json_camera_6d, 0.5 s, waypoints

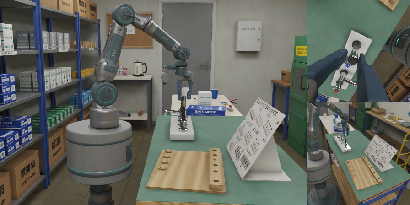R 154 -24 1852, 1 98 18, -100 2 -7, 32. Base. Camera 528, 0 -98 -17
{"arm": {"position": [0.154, -0.024, 1.852], "rotation": [0.069, 0.176, -0.982, -0.998, 0.018, -0.067], "gripper": 0.032}, "base": [0.000, 0.000, 0.000]}

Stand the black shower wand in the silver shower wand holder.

{"arm": {"position": [0.156, -0.081, 1.858], "rotation": [0.069, 0.176, -0.982, -0.998, 0.017, -0.067], "gripper": 0.032}, "base": [0.000, 0.000, 0.000]}
